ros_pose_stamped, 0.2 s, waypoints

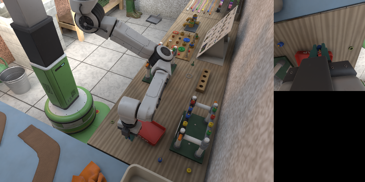R 657 -263 58, 0 0 -100, -100 0 0, 17. Base. Camera 864 -631 837, -29 61 -74, 90 43 1
pose: {position: {x: 0.6566, y: -0.2628, z: 0.0576}, orientation: {x: 0.706, y: -0.708, z: 0.002, w: 0.001}}
gripper: {position: 0.0166}
base: {forward: 0.0000, left: 0.0000, turn_left: 0.000}

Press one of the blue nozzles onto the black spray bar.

pose: {position: {x: 0.6472, y: -0.2107, z: 0.0756}, orientation: {x: 0.706, y: -0.708, z: -0.001, w: 0.001}}
gripper: {position: 0.0000}
base: {forward: 0.0000, left: -0.0002, turn_left: 0.000}
